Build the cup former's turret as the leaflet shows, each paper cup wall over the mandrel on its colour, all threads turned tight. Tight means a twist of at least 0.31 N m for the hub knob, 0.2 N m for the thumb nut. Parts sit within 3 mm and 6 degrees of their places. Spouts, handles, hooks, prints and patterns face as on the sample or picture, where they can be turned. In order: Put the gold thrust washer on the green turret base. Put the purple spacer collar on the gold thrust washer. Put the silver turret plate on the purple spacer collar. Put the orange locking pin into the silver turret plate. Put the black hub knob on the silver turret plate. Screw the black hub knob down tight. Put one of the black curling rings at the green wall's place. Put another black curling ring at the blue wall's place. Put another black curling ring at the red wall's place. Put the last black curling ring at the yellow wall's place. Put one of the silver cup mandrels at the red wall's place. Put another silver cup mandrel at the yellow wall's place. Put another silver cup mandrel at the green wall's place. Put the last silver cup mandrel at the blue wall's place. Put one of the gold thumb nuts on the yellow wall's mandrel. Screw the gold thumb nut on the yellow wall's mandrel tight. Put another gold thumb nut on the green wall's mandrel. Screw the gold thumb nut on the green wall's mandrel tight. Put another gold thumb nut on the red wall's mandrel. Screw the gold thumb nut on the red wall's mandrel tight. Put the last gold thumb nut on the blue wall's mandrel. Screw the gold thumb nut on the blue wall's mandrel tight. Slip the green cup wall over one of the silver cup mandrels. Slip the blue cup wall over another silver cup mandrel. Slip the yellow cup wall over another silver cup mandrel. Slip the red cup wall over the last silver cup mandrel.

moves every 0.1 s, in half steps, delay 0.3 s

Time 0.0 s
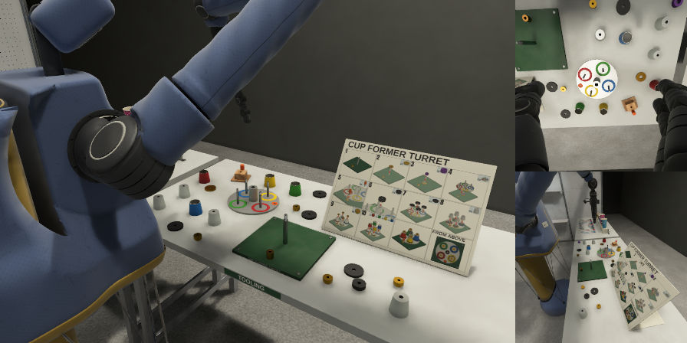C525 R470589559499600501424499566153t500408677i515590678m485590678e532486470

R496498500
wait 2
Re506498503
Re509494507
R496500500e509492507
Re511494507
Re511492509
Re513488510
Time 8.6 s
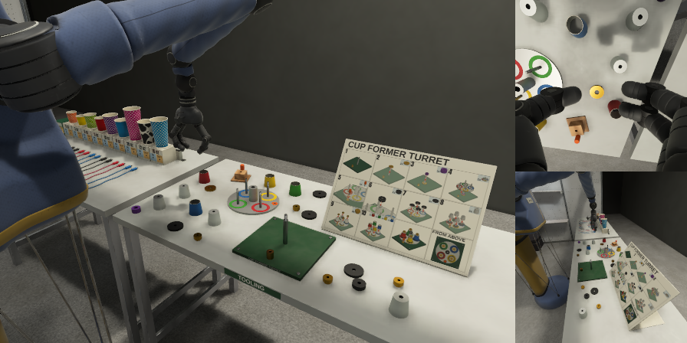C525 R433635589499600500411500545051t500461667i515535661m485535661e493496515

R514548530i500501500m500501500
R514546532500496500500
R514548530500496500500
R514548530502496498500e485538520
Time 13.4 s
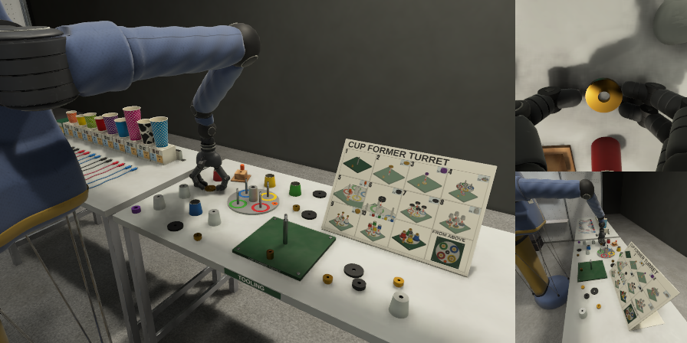C525 R445685607500600500406500535048t500464659i515535661m485535661e483531529

hold
hold
hold
hold
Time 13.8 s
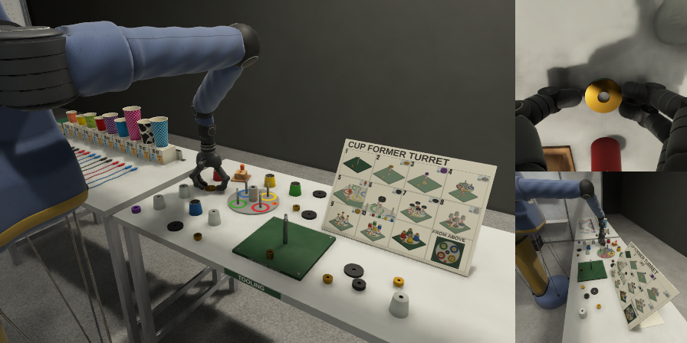C525 R445685607500600500406500535049t500464659i515535660m485535660e483532529

R498496498i500499500m500499500
R498494498t500509500i500491500m500491500
R498490500t500512500i500488500m500488500
Ri500489500m500489500
Rt500501499i500499499m500499499
Rt500503497i500497497m500497497
Rt500506496i500495496m500496496
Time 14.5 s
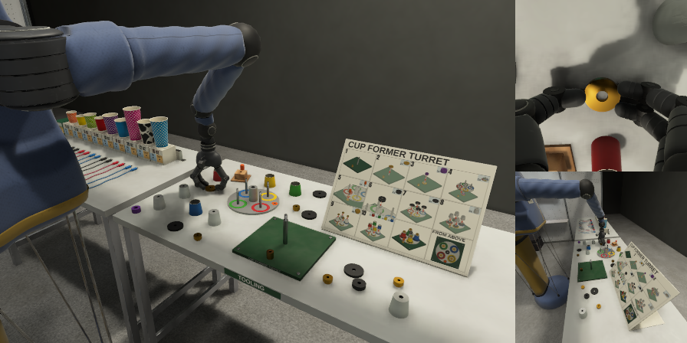C525 R445684607500600500406500535038t500469660i515529662m485529662e483531529

Rt500507496m500495497
Ri500494498m500494498
Rt500508497m500494498
hold
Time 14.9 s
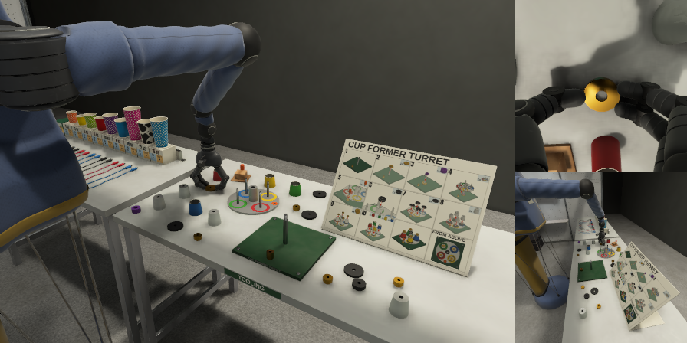C525 R445684607500600500406500535038t500469659i515529661m485529661e483531529

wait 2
R498496500
R498492500
R496490498
R496490498
R498488498
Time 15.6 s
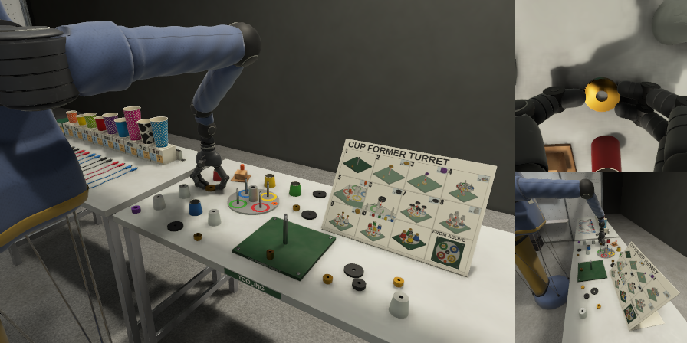C525 R445684607500600500406500535038t500469659i515529661m485529661e483531529

R500480498
R503472494
R511462479
R521456462
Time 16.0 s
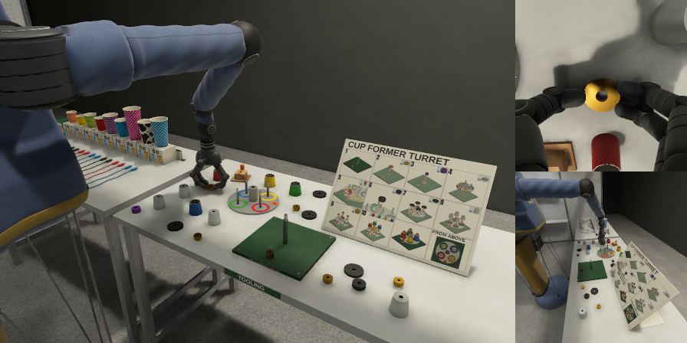C525 R445682606500600500406500535038t500469659i515529661m485529661e484530529

R535454444e546458457
R547454429
R554456420
R557460416e572484420
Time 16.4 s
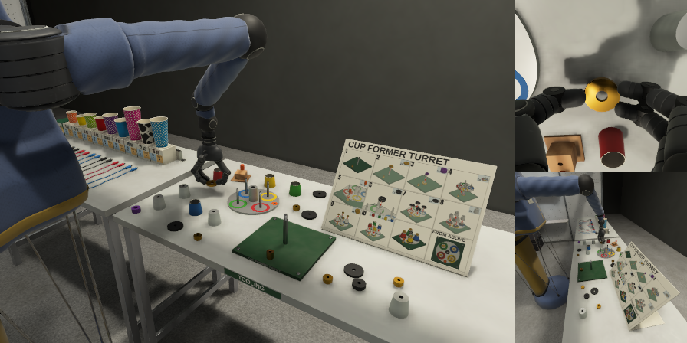C525 R448675602500600500407500536038t500469659i515529661m485529661e489524524

R557462416e573498414
R557464414
R559468413
R557474412
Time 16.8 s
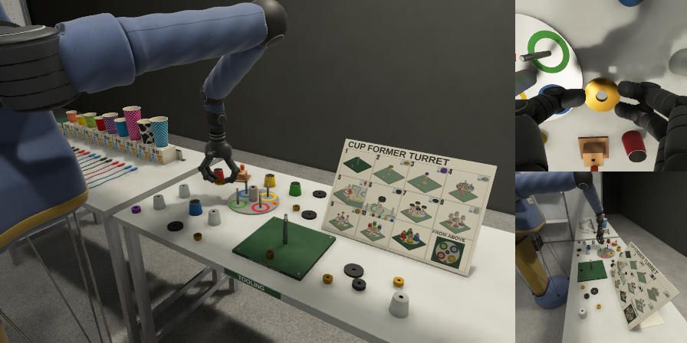C525 R460666586500600501406500535038t500469659i515529661m485529661e503516510

R559478413e547480417
R559480413e543476415
R559480413
R560482411
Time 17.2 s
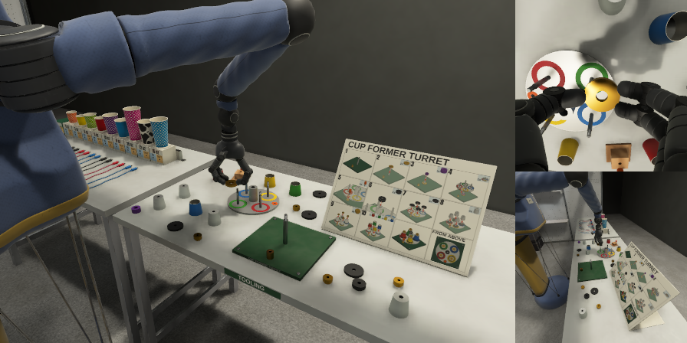C525 R473660568500600501407500535038t500469659i515529661m485529661e517513490

R560482411e536488404
R562480411e530486405
R560480411e529488399
R557480412500500498500e525494396
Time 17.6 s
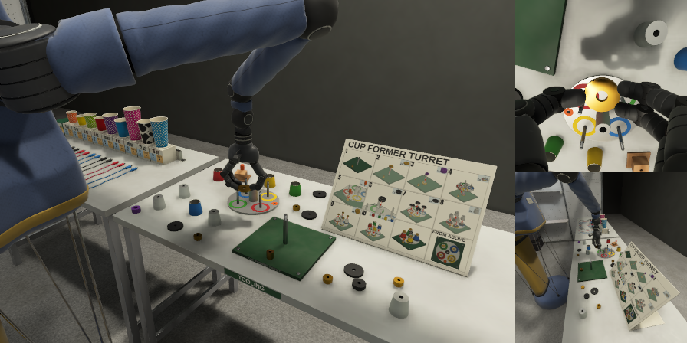C525 R486657549500600500406500535038t500469659i515529661m485529661e526508470

R559482413e521496394
R559480413e518498391
R559482413498500500500e513500393
R557484416
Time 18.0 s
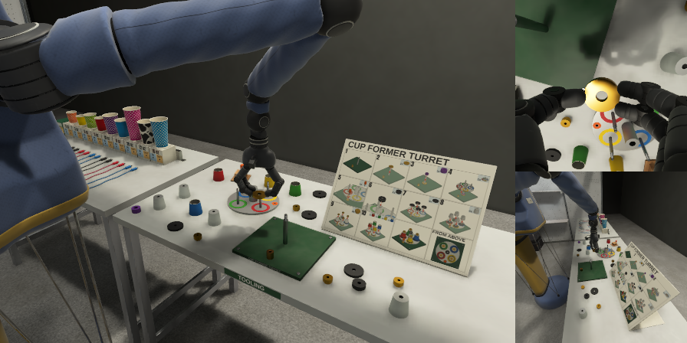C525 R499653530500600501406500535038t500469659i515529661m485529661e533505447

R550490426e508530400
R537494442e509554408
R525500461e506550436
R513504479e502532470
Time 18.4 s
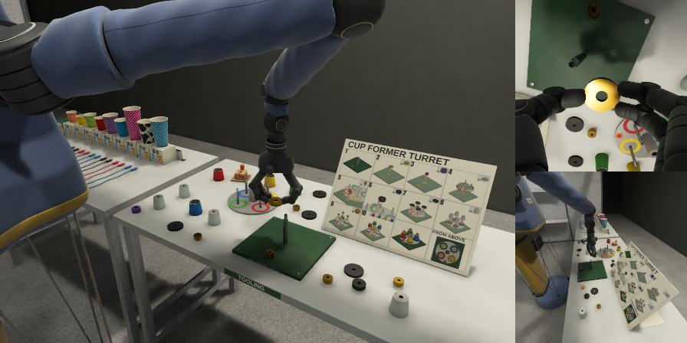C525 R512650511500600501406500535038t500469659i515529661m485529661e536505424

R503502492e502526484
Re501520490
hold
hold
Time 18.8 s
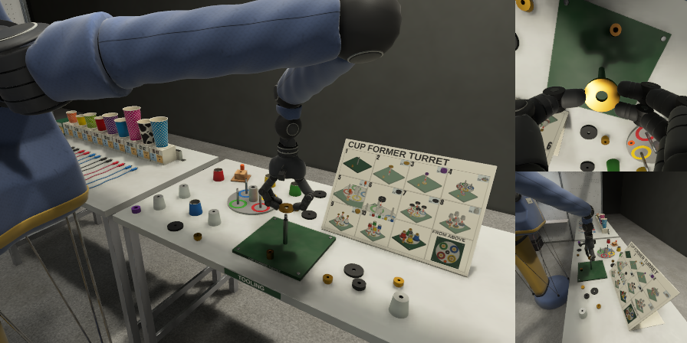C525 R519651502500600500406500535038t500469659i515529661m485529661e537513409

hold
hold
R496502498
R494506497498500498500e502520498
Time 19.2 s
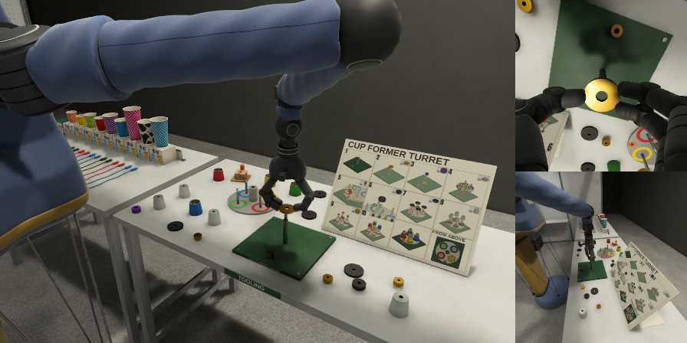C525 R519651502500600500406500535038t500469659i515529661m485529661e537515408

R494512497e504526500
R492516497498500498500e504526502
R494518499e501522508
R494524499498500500500
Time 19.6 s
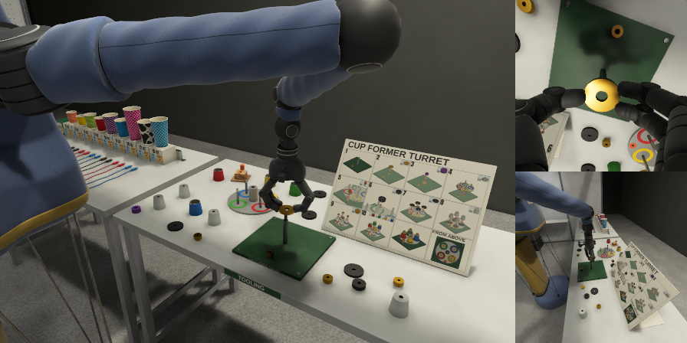C525 R519652502501600499406501535038t500469659i515529661m485529661e537517408

R498528500
R498536500e501534504
R496550500e504548499
R498558500
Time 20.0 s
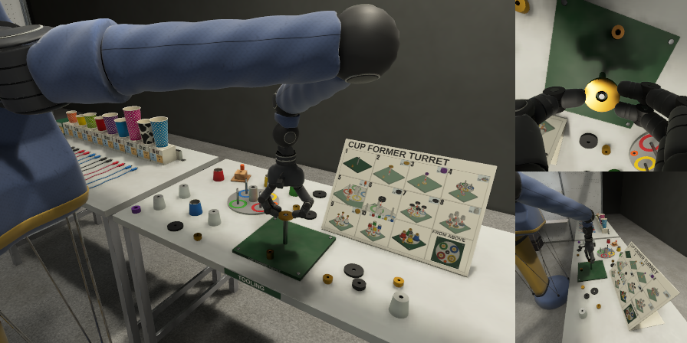C525 R518657501502600498406502535038t500469659i515529661m485529661e538521410

R498562500
R496564500
R496554500
R496544500
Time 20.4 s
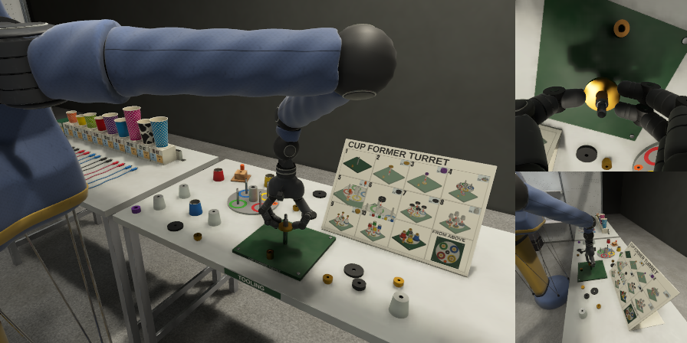C525 R519669501501600498406502535038t500469659i515530661m485529661e538528412

R498526500
R498510500
R496502500502500500500
hold
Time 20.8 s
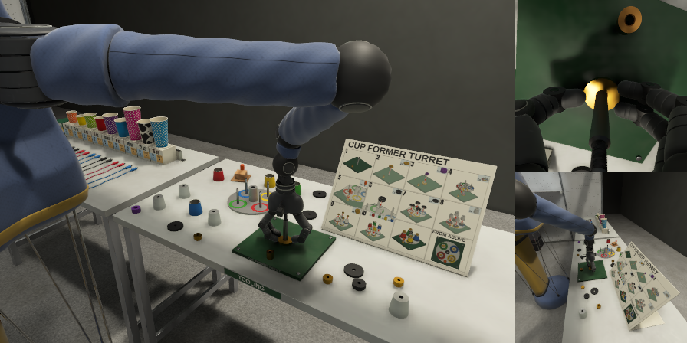C525 R518681501502600497406502535038t500469659i515530661m485529661e538535416

hold
hold
Rt500504498i500496498m500497499
Rt500500501i500499500m500499500
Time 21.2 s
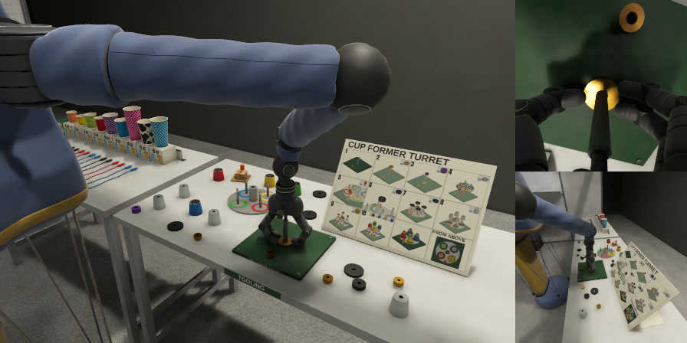C525 R519681501502600498406502535038t500469659i515530661m485529661e538536415

Rt500498500i500502500m500502500
Rt500497500i500503500m500503500
Rt500495500i500505500m500505500
Ri500505500m500505500
Ri500503500
Ri500501499
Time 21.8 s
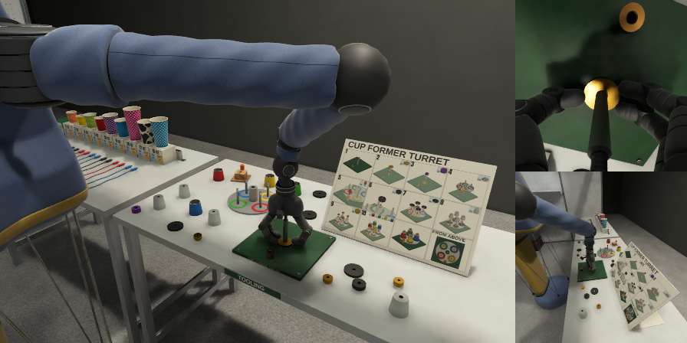C525 R518681501502600498406502535041t500468659i515531661m485530661e538536415

R498496500
R498494500
R498490500
R498484500
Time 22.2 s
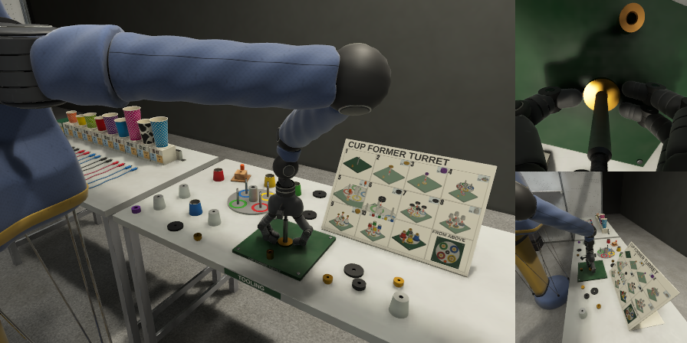C525 R518682501501600498406502535049t500464659i515535661m485535661e538536415

R498480500
R496476500
R498464500
R498446500
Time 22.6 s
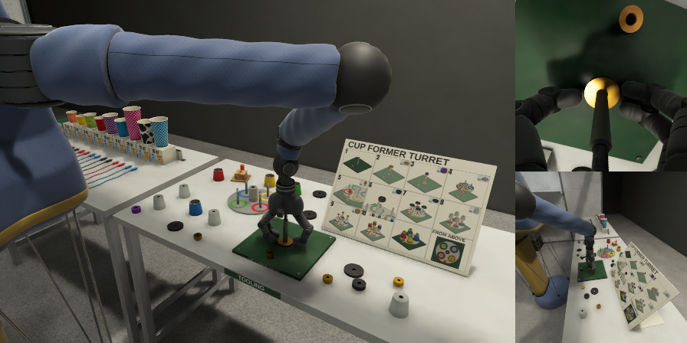C525 R519680501501600498406502535049t500464659i515535660m485535661e538535415

R496428500502500500500
R496416500e500466472
R498414498500500502500
R498422500500500502500
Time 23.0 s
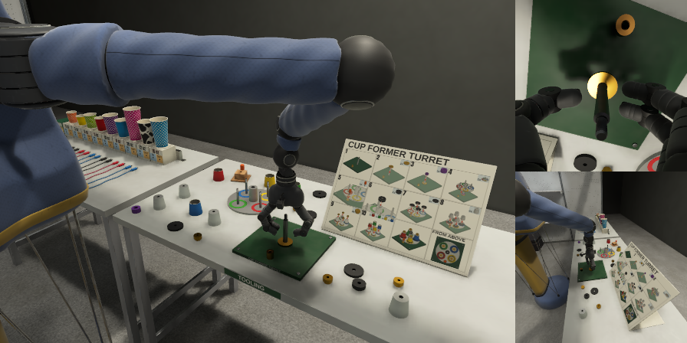C525 R518671501501600499406502535049t500464659i515535660m485535661e538533412

R498440500
R498458500
R498476500
hold
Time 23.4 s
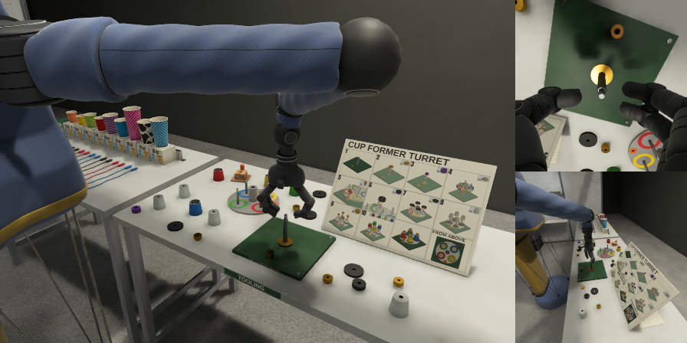C525 R518654501501600500406500535049t500464659i515535660m485535661e538526406

hold
hold
R496496500t500498502i500502502m500502502
Rt500488511i500514511m500514511
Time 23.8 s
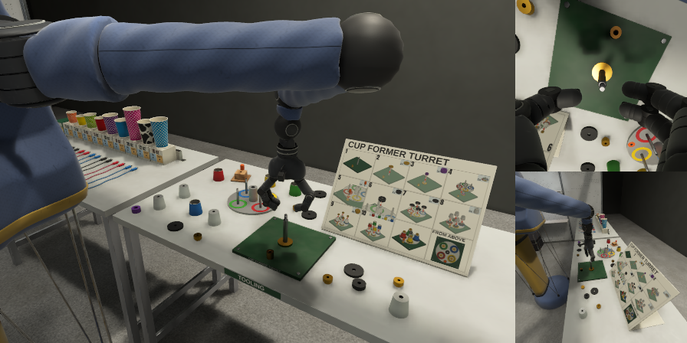C525 R519651501500600500406500535049t500464659i515535660m485535661e538524404

Rt500472518i500534518m500534518
Rt500455515i500541515m500541515
Rt500459507i500534507m500534507
Rt500474500i500518501m500518501
Rt500489498i500512499m500512499
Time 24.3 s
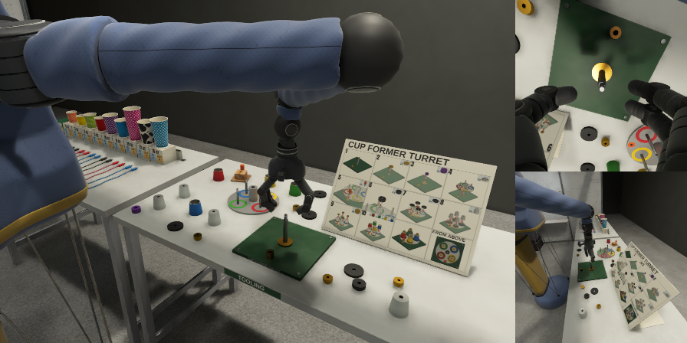C525 R518650501500600500406500535078t500451671i515551672m485551673e538524404

hold
Rt500498499m500504499
R494494501t500508499i500491499m500491499
R490488503t500512500i500488500m500488500
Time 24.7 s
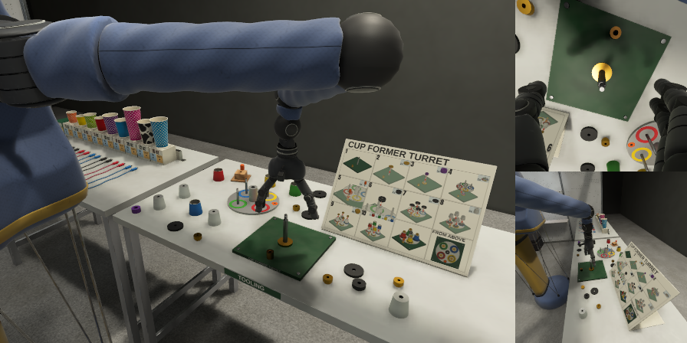C525 R518650501500600500406500535153t500410677i515586679m485587679e538524404

R477482507t500512499i500489499m500490499e499492506
R464480512t500509499i500489499m500490499e502490516
R451480520t500507500i500489500m500490500e503492525
R438482527t500506500i500488500m500489500e503490537
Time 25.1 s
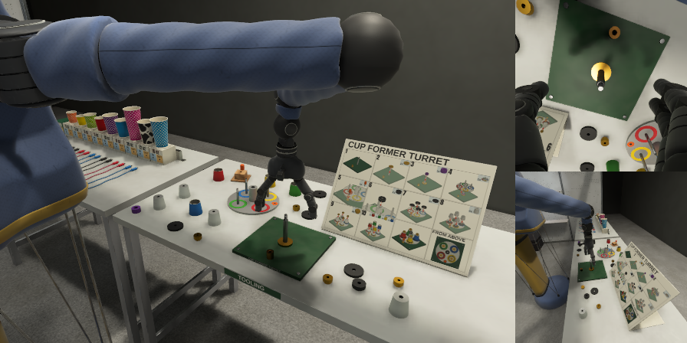C525 R518650502500600500406500535143t500416677i515581679m485582679e538524405

R426494529t500506500i500487500m500488500e502502551
R422496530t500507500i500488500m500489500e501504557
R417502532t500507500i500488500m500489500e500506564
R415506534t500508500i500488500m500488500e500506566
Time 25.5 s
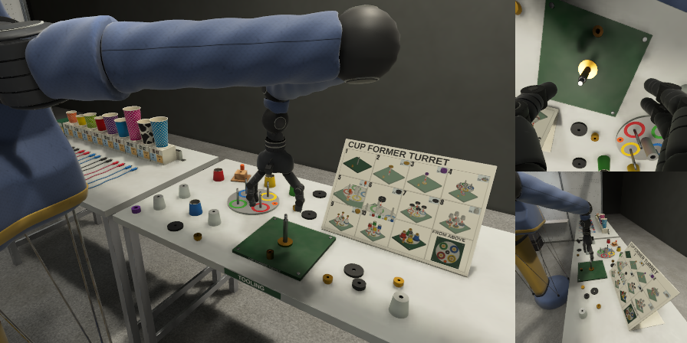C525 R508647506500600500406500535120t500427677i515568678m485570678e538521411

R415510534t500509500i500488500m500488500e497508570
R415510532t500509500i500488500m500488500e495510570
R415510534t500509500i500488500m500488500e493512574
R415510534t500509500i500488500m500488500e488516579
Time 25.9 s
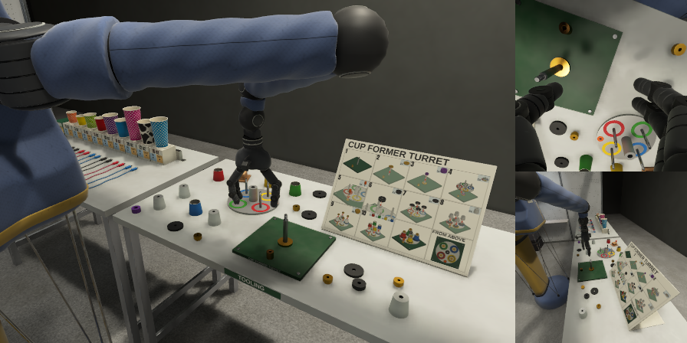C525 R491647513501600500407501536097t500435677i515553678m485556678e538522426

R417510532500498500500t500510500i500488500m500488500e486512579
R415510534t500512500i500495500m500489500e484514579
R415510534t500512500i500495500m500494500e480516580
R415512532t500512500i500497500m500496500e476520582
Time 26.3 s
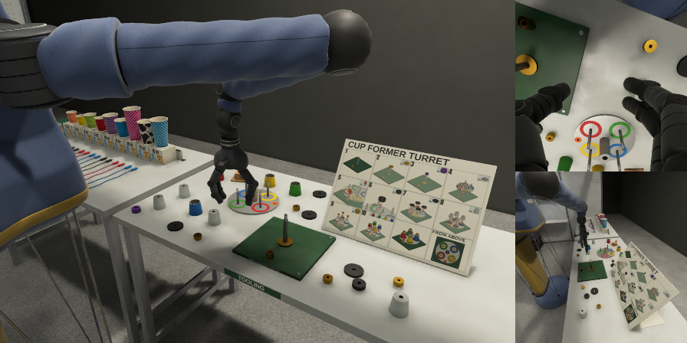C525 R474650520501600500407501535071t500446677i515539678m485541678e536524444

R415508534t500512500e471518583
R415512532t500502499i500497499m500496499e470520581
R415510534t500502500i500499500m500499500e468518581
R415510534t500502500i500499500m500498500e462520580
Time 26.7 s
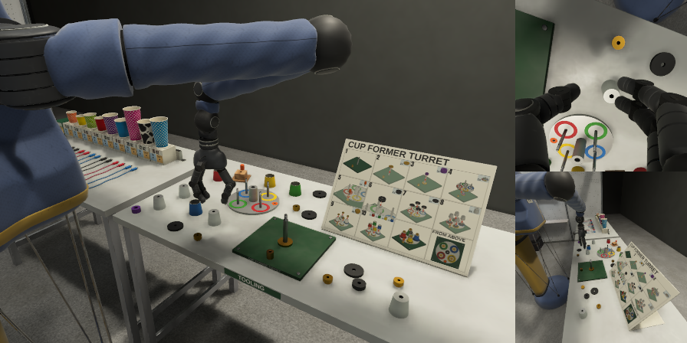C525 R457653527501600500406501535048t500461677i515531678m485531678e531526464

R415514532t500507499i500497499m500496499e462524576
R415508534t500501500i500500501m500500499e458518575
R417510534t500501500m500502500e452514577
R415510534i500502501e441484587
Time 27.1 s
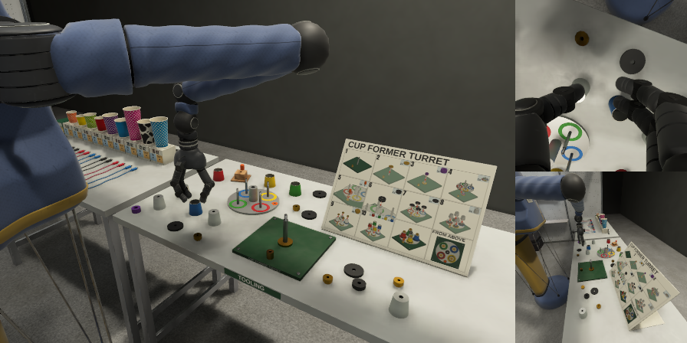C525 R439656534501600499406501535041t500466676i515529678m485529678e522530483

R413512533e437482587
R415510534e440498575
R417512532e444520563
R417510532e444522560
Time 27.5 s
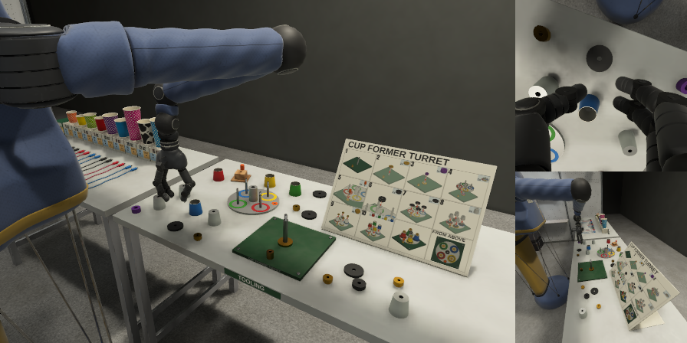C525 R421659541500600499406501535038t500469676i515529678m485529678e510531502

R417510534502498500500e442522557
R417512532e436522557
R420514530e437522553
R424514529e442524545
